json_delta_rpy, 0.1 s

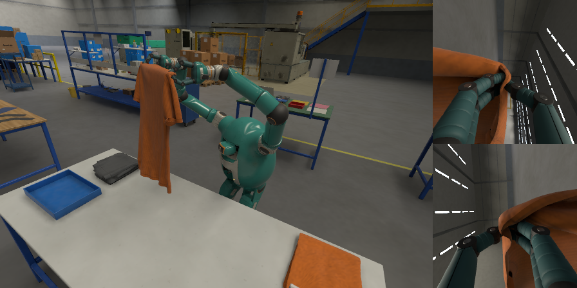R 546 -243 781, 99 13 1, 0 0 -100, 0, tips 0 -3 141, 12 4 144, -12 6 145. L 553 102 783, 99 -15 0, 0 0 100, 0, tips 0 5 142, 12 -7 145, -12 -6 144. Base. Camera 911 899 909, -54 -71 -45, -81 58 5

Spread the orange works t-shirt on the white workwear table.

{"base": {"forward": 9.3, "left": -13.6, "turn_left": -3.3}}
